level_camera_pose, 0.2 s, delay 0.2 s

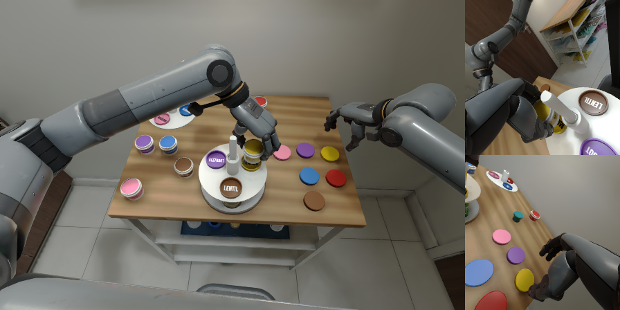R 301 489 407, 1 100 2, -41 -1 91, 63, tips 17 7 123, 27 86 125, 6 87 125, -13 40 66. L 53 455 336, 1 100 0, -88 1 47, 40, tips 16 -19 123, 26 -76 125, 6 -74 124, -14 -43 56. Base. Head 5 55. Camera 590, 0 82 57, 100 0 0
R575622352501600502459499591063t500500500i500500500m500500500r500500500 L513614334501600500412501547040t500500500i500500500m500500500r500500500 B500500500 E500500

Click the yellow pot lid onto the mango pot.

R576628353502600502460498591063 L513614334502600500412501547025t503472492i498518496m500513496 E499500
